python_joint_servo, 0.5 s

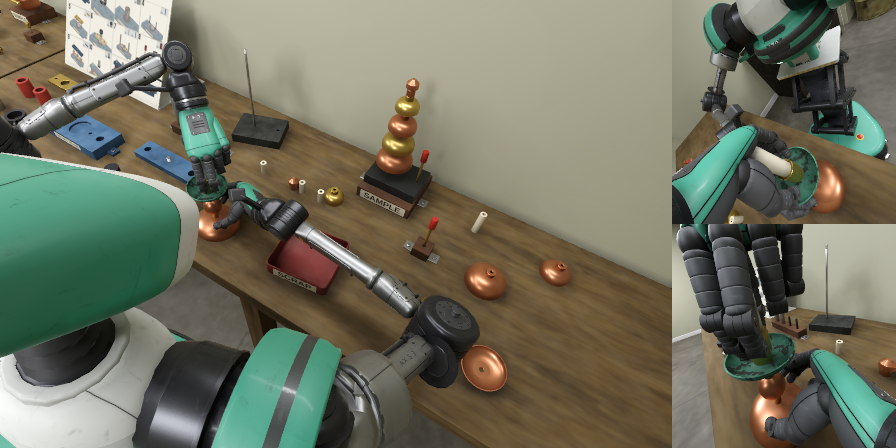R joints 65 37 -76 111 -129 31 -109, 458 110 47, -19 72 -66, 93 34 10, 57, tips 15 11 124, 23 83 125, 6 83 125, -10 40 66, -21 39 60. L joints 93 38 -73 84 122 -104 -85, 457 123 150, 0 1 -100, 75 66 1, 39, tips 15 -20 124, 24 -73 125, 6 -73 125, -10 -40 66, -21 -39 59. Torso joints 228. Base. Camera -11 -249 717, 61 12 -79, 27 -96 6
right.servo_j([1.137, 0.648, -1.330, 1.934, -2.257, 0.546, -1.896])
right.gripper.move(0.057)
right.move_thumb(0.015, 0.011, 0.124)
right.move_index(0.023, 0.083, 0.125)
right.move_middle(0.006, 0.083, 0.125)
right.move_ring(-0.010, 0.040, 0.066)
right.move_little(-0.021, 0.039, 0.060)
left.servo_j([1.630, 0.671, -1.278, 1.467, 2.137, -1.811, -1.482])
left.gripper.move(0.039)
left.move_thumb(0.015, -0.020, 0.124)
left.move_index(0.024, -0.073, 0.125)
left.move_middle(0.006, -0.073, 0.125)
left.move_ring(-0.010, -0.040, 0.066)
left.move_little(-0.021, -0.039, 0.059)
torso.move(0.228)
base.move(0.000, 0.000, 0.000)

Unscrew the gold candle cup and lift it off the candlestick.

right.servo_j([1.118, 0.647, -1.341, 1.914, -2.268, 0.520, -1.908])
right.move_middle(0.006, 0.082, 0.125)
left.move_thumb(0.015, -0.019, 0.124)
left.move_index(0.024, -0.074, 0.125)
left.move_ring(-0.010, -0.041, 0.066)
